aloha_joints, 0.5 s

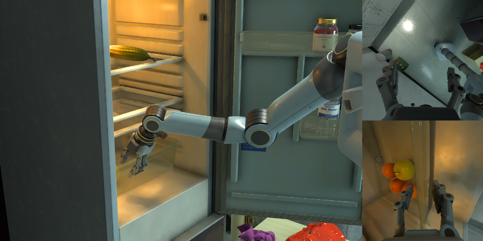R joints 36 25 60 2 -71 -55, 624 -549 97, 38 -38 -84, -59 60 -54, 46. L joints -5 137 66 135 -103 -17, 355 585 619, 0 0 -100, 0 -100 0, 104. Torso joints 706. Camera 595 880 700, -10 -95 -30, -99 10 0
[-0.079, 2.385, 1.144, 2.363, -1.801, -0.296, 1.00, 0.625, 0.432, 1.051, 0.036, -1.234, -0.961, 0.44, 0.706]

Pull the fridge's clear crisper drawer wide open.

[-0.079, 2.385, 1.143, 2.363, -1.802, -0.296, 1.00, 0.630, 0.428, 1.038, 0.026, -1.227, -0.952, 0.06, 0.706]
